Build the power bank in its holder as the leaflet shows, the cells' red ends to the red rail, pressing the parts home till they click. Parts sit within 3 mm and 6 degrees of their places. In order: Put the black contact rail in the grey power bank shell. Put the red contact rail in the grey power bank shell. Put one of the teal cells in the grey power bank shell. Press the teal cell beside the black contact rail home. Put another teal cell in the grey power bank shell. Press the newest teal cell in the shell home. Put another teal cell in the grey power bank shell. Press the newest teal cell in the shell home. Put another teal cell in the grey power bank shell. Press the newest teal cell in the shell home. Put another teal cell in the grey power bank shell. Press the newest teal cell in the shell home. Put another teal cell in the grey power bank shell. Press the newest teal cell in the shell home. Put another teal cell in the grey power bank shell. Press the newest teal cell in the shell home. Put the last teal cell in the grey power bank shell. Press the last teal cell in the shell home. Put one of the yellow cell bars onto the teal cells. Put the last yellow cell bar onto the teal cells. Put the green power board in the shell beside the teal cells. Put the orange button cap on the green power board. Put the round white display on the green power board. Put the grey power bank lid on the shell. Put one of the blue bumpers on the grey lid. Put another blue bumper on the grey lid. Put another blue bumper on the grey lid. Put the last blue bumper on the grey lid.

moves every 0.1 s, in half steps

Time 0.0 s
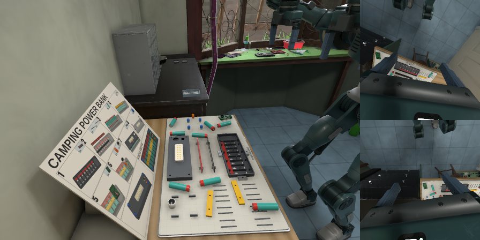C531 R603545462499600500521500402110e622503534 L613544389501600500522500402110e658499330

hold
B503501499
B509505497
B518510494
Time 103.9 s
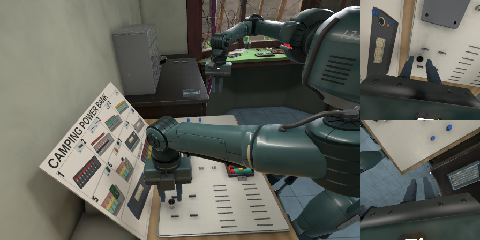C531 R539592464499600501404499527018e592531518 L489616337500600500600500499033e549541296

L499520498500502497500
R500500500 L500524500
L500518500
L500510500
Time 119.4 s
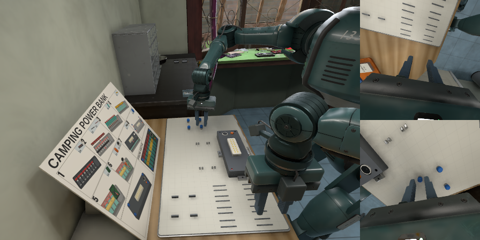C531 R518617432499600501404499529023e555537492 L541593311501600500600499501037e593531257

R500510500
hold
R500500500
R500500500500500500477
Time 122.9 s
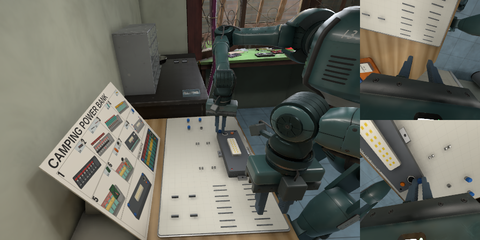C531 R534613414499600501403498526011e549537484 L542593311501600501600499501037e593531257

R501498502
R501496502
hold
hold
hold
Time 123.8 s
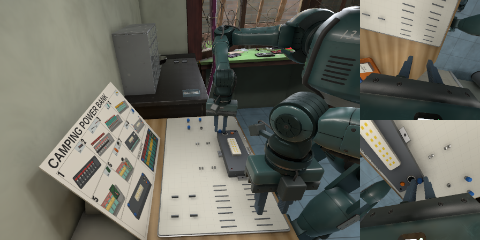C531 R534613414498600501403498526019e549536484 L541593311501600500600499501037e593531257

R500484500
R497470503
R483478511
R462492520500500500504
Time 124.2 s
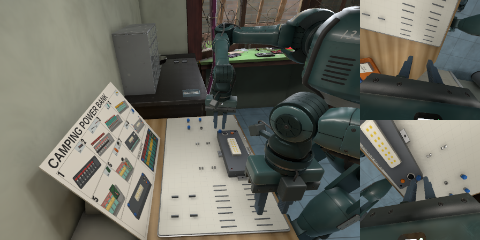C531 R533609415498600501403498526019e550534485 L542593311501600501600499501037e593531257

R434500539e507492512
R408502555
R400502561
R403502559
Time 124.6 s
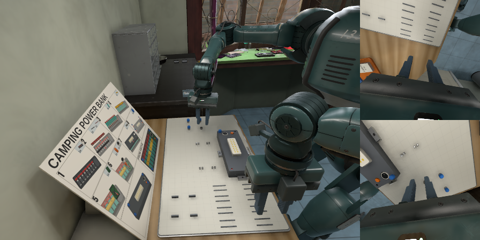C531 R515609425499600501403499526023e551534488 L541593311501600500600499501037e593531257

R424506546500502500500
R453514528
R478522511
R493524504
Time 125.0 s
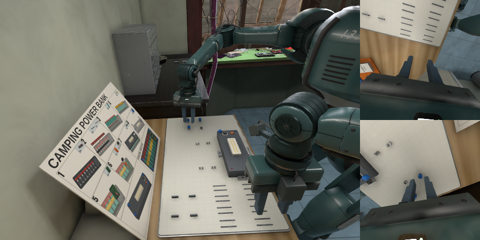C531 R504611432500600500404500527023e551536487 L541593311501600500600499501037e593531257

R500516500
hold
hold
hold
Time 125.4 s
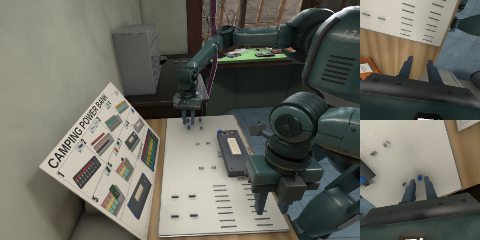C531 R504613432499600501404499527023e551537486 L541593311501600500600499501037e593531257

R500514500
R502526499501502502500
R502524499
R500512500
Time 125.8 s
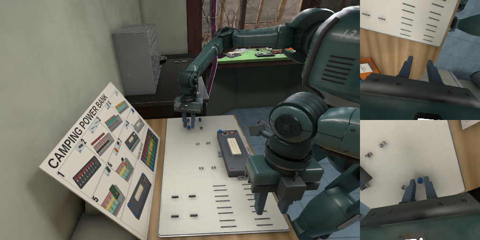C531 R504617432499600501404498528023e550539486 L541593311501600500600499501037e593531257

hold
hold
R500500500500500500477
hold
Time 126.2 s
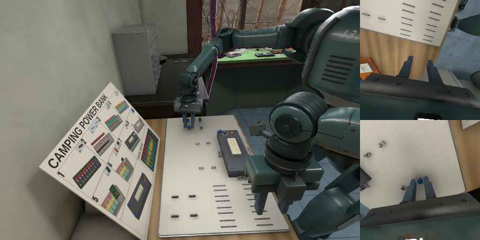C531 R504618432499600501404498528016e550539486 L541593311501600500600499501037e593531257

hold
hold
hold
hold
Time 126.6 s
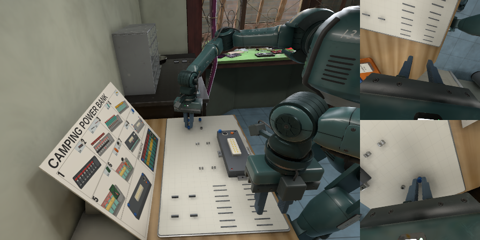C531 R504617432499600502404498528011e550539486 L541593311501600500600499501037e593531257

R500502497
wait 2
R500484497
R502466496
R514452491500504500500
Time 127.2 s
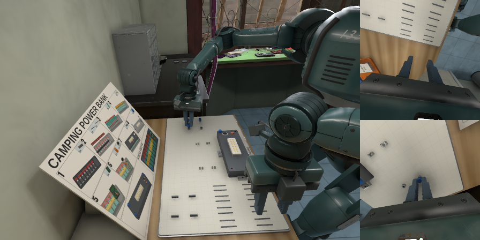C531 R504615432499600501404499528011e551537486 L541593311501600500600499501037e593531257

R534454485500510500500
R565466475499520498500e510476515 Le500502500
R592480464499530498500e511482517
R609492457500534500500e508492509
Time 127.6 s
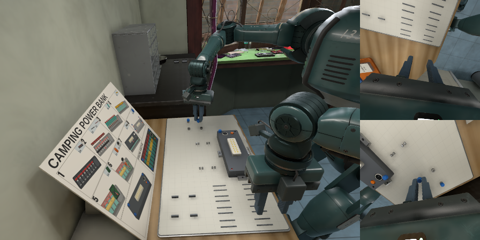C531 R514607428499600501408498538011e553533490 L541593311501600500600499501037e593531257

R614498456502536499500e500498500
R615500455500538497500e494502492
R609498457499536498500e489506483
R589502466499528498500e488508482
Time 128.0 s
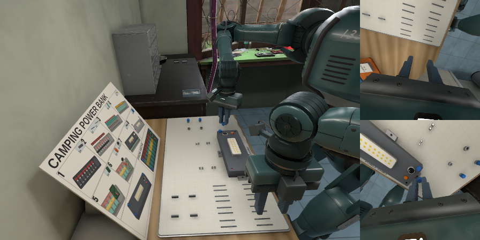C531 R541606417498600501423498564011e552533489 L541593311501600500600499501037e593531257

R561508476499520498500
R531516487
R512520496
R502514499
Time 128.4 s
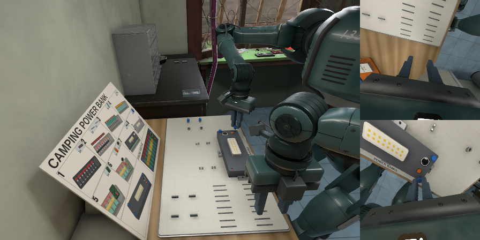C531 R550609414499600501429499570011e550535486 L541593311501600500600499501037e593532257

R500506500
hold
hold
R498506501
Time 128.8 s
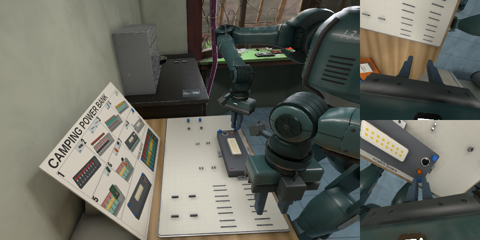C531 R550610414499600501429499570011e550536486 L541593311501600500600499501037e593532257

R498512501
R500514500
R500512500
R500508500500502500500
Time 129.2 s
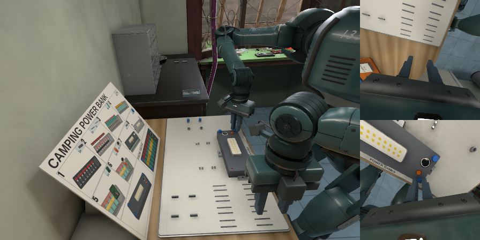C531 R550613414499600501429499570011e550537486 L542593311501600500600499501037e593532257

hold
hold
R500512500 L500500500
R500520500
R500520500
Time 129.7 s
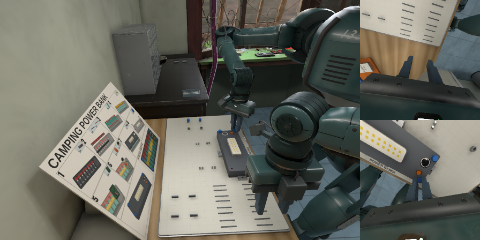C531 R550613414498600501429498571011e550538486 L542593311501600500600499501037e593531257

R500518500
R500508500
R500498500
R500496500
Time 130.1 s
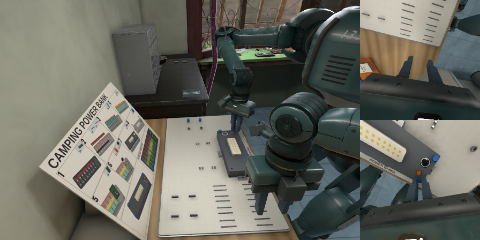C531 R550613414499600501429499571011e550538486 L542594311501600500600499501037e593532257

hold
hold
hold
R499498498500500500510
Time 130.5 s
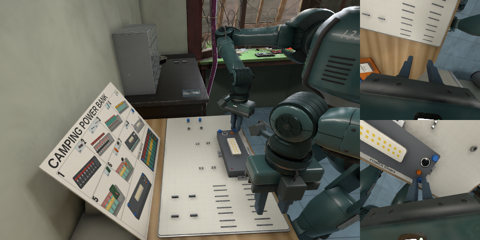C531 R550613414499600501429499571011e550538486 L542593311501600500600499501037e593532257

R499500498500500500509
hold
R500500500
R501486502
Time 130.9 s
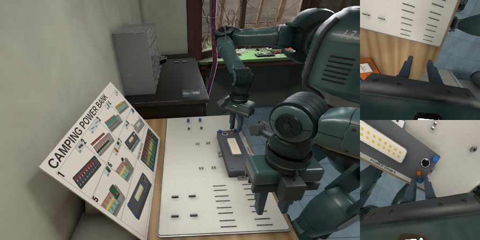C531 R550613414499600501429499571020e550537486 L542593311501600500600499501037e593532257

R498474504
R487480513
R475492526500500500504
R451500548
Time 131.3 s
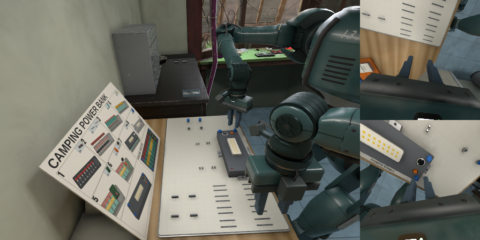C531 R547609417499600501429499571020e552535489 L542593311501600501600499501037e593532257

R430502570e536486548
R419502584
R413500589
R416500587
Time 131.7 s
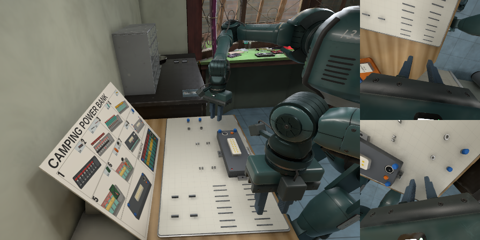C531 R530609434499600500429499571024e561533499 L542593311501600501600499501037e593531257

R424502578501502502500
R444508558
R465514536
R484520515
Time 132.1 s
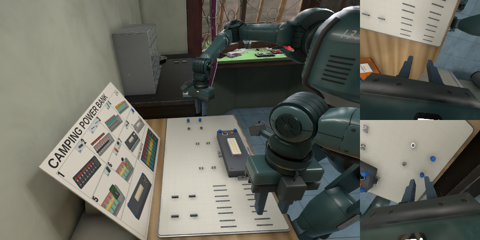C531 R518610447499600500430499571024e564534502 L542593311501600500600499501037e593531257

R495524504
R500518500
hold
R502500499
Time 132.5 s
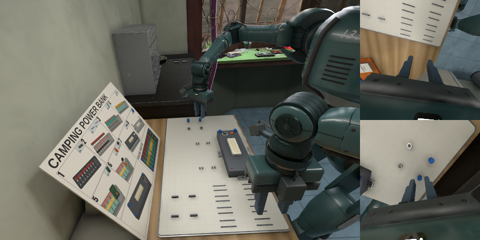C531 R517614447499600501430499571024e564535502 L542593311501600500600499501037e593531257

hold
R500502500
R500512500
R502524499500502497500
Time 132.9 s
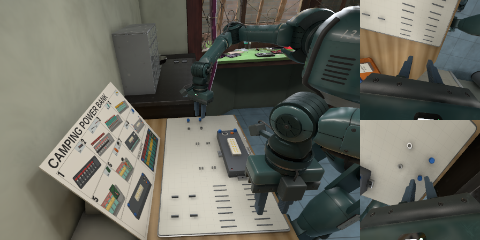C531 R518615447499600501430499571024e563536502 L542593311501600500600499501037e593531257

R502522499
R500512500500500500500
hold
R500502500
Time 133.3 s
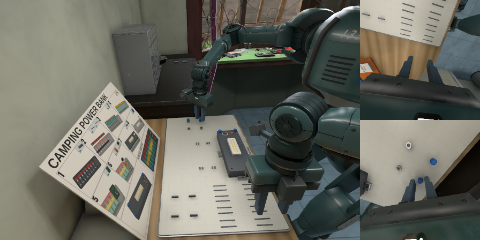C531 R518618447500600501430499572024e563537501 L542593311501600500600499501037e593531257

R500500500500500500476
R500500500
hold
hold
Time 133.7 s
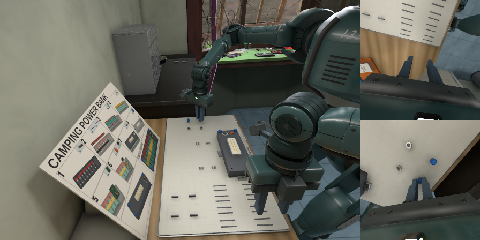C531 R518618447500600501430499572011e563537501 L542593311501600500600499501037e593531257

hold
hold
R500482500
R500464497e503478503 Le500502500
R504450479
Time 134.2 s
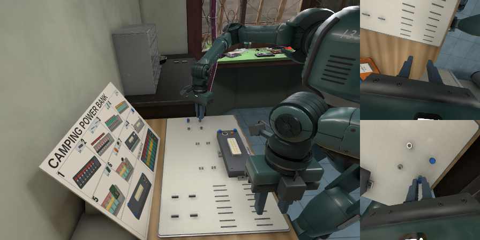C531 R518614447499600501430499572010e563535501 L541593311501600500600499501037e593532257

R510450453
R515466418
R521484387
R526496370
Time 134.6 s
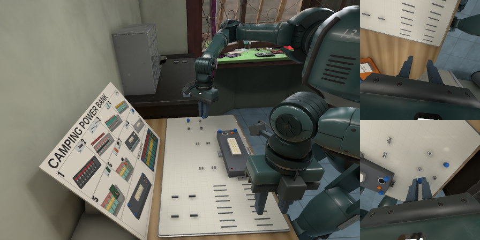C531 R521607430499600501430499572010e556533493 L542593311501600500600499501037e593532257

R528498366500498500500e438498406
R526500368
R526500368
R526500368
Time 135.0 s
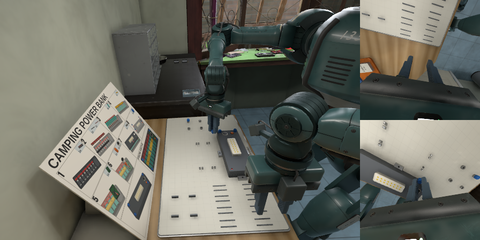C531 R527606401499600502430498571010e543533471 L542593311501600500600499501037e593532257

R526500368
R526500370498498501500e484508436 Le498488501
R526500373e489504382
R519502397e497502392
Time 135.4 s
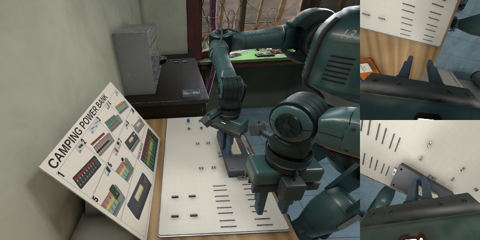C531 R532606373499600501429499571010e538536446 L541593311501600500600499501037e593531257

R515506423
R507514461
R503522487
R500518500
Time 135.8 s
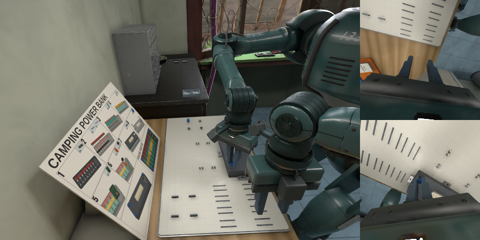C531 R534609363499600501429498571010e539538435 L541593311501600500600499501037e593532257

hold
hold
hold
R500506500
R500512500
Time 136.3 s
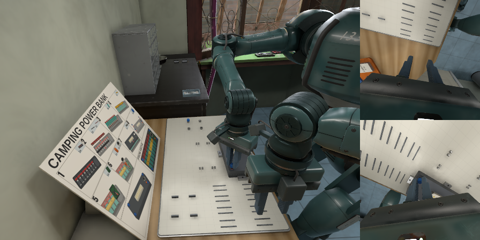C531 R534611363499600501429498571011e539538435 L542593311501600500600499501037e593532257

R502514499
R500512500
hold
R500504500
hold
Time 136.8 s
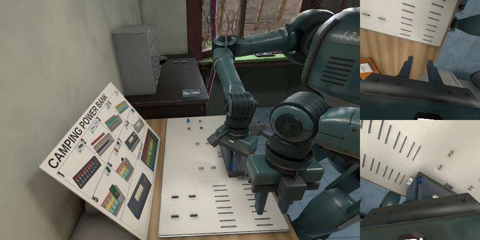C531 R534613363499600501429499571011e539540435 L542593311501600500600499501037e593532257

hold
R500512500
R500518500
R500518500
hold
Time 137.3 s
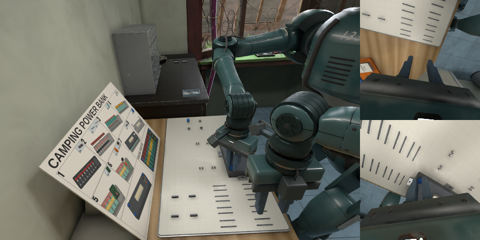C531 R534613363498600501429498571011e539540435 L542593311501600500600499501037e593532257

R500506500
R500496500
R500494500
hold
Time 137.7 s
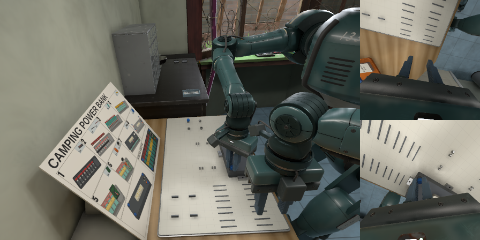C531 R534613363499600501429498571011e539540435 L541593311501600500600499501037e593532257

hold
hold
R500498500500500500510
R500500500500500500509
hold
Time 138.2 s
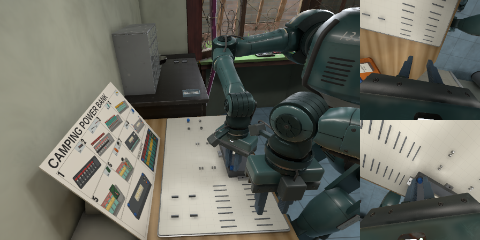C531 R534613363499600501429499571020e539540435 L542593311501600500600499501037e593532257

R500498500
R500486500
R500474503
R494480518
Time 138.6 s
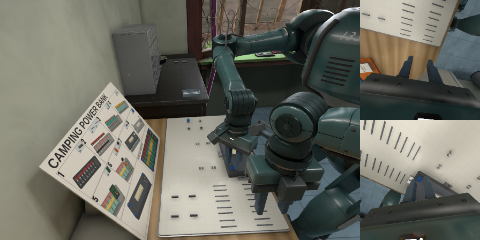C531 R534610363499600501429499571020e539538436 L542593311501600500600499501037e593532257

R486492537500500500504
R475500570
R465502596
R459502611
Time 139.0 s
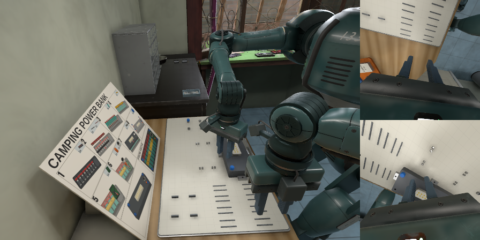C531 R529609377499600501429499571024e538536449 L542593311501600501600499501037e593532257

R457500618
R457500621
R457500621
R458502619e534488589
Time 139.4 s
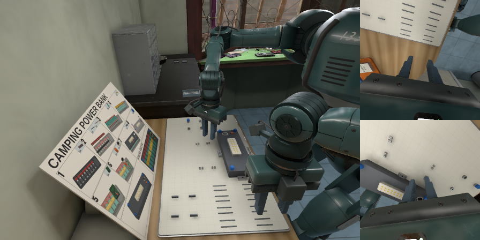C531 R520609403499600500429499570024e543535472 L542593311501600501600499501037e593532257

R457502621
R454500620
R455500619502502499500
R459500614
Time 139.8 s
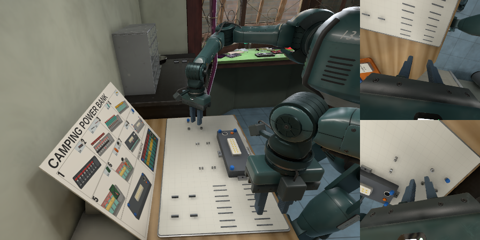C531 R510609429500600500429499571024e552534488 L542593311501600501600499501037e593531257

R462502606
R471506578
R482512548
R492520522
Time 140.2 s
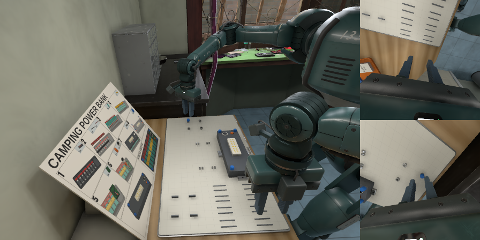C531 R504610446500600500430500571024e557535495 L542593311501600501600499501037e593531257

R498526507
R500518500
hold
hold
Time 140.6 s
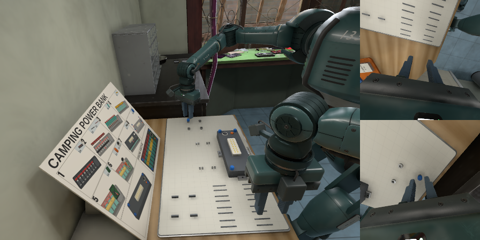C531 R504613447500600501430499571024e557537495 L542593311501600500600499501037e593531257

hold
R499514498500502503500
R499526498
R500524500
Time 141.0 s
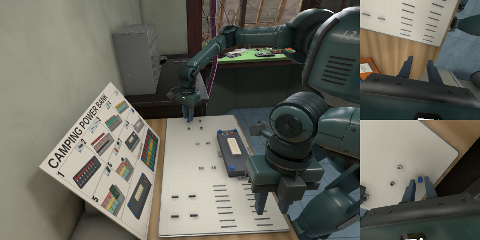C531 R504617447499600501430499572024e557538495 L542593311501600500600499501037e593531257

R498510501
R500504500
hold
hold
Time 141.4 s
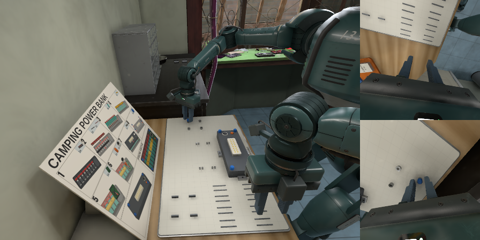C531 R504618447499600501430498572024e557539494 L542593311501600500600499501037e593531257

R500500500500500500476
hold
hold
hold
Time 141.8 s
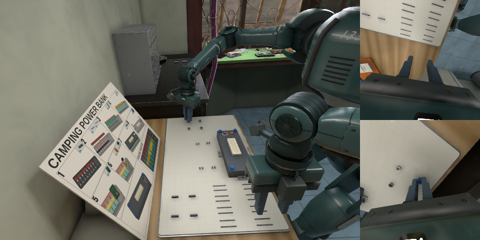C531 R504618447499600501430498572011e557539494 L542593311501600500600499501037e593531257

hold
hold
R500482500e501486502
R502464496e501476504
R509452482 Le500502500
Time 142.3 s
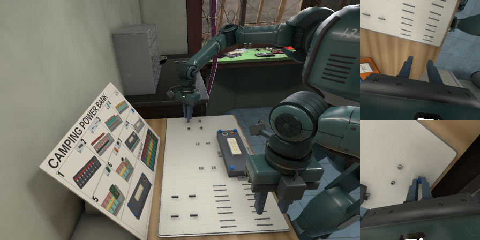C531 R504614447498600501430498572010e557536495 L541593311501600500600499501037e593531257

R521454462
R535462432
R552484406
R558494391
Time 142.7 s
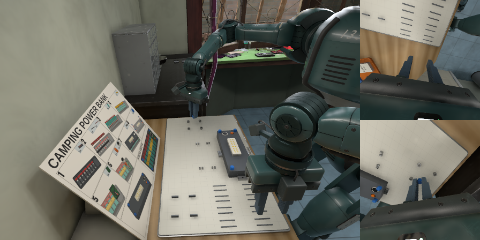C531 R511607433498600501430498572010e554532491 L542593311501600500600499501037e593531257

R563498384
R564500383499498498500
R564500386
R564500386
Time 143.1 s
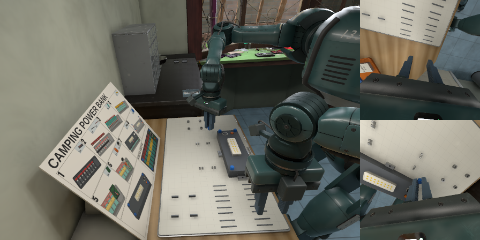C531 R523607411498600501430498571010e546533477 L542593311501600500600499501037e593531257

R563498384
R561498385
R563500384
R563500387e484502389
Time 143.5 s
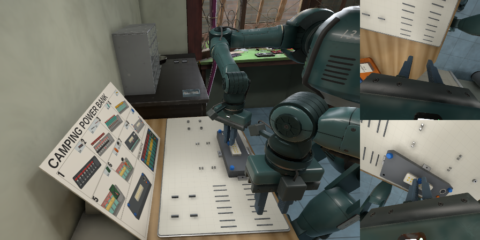C531 R538607383498600501430498571010e539535456 L542593311501600500600499501037e593531257

R558500393500498500500e494504391
R547502415e500506412
R533506439e505512437
R516516469e503512469
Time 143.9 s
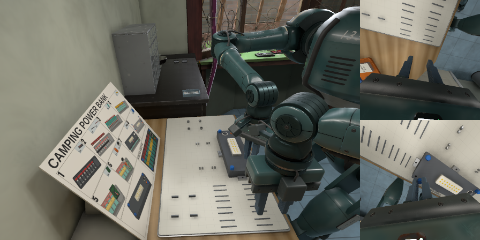C531 R549607364498600502429498571010e539536436 L542593311501600500600499501037e593531257

R505522488
R502518499
hold
hold
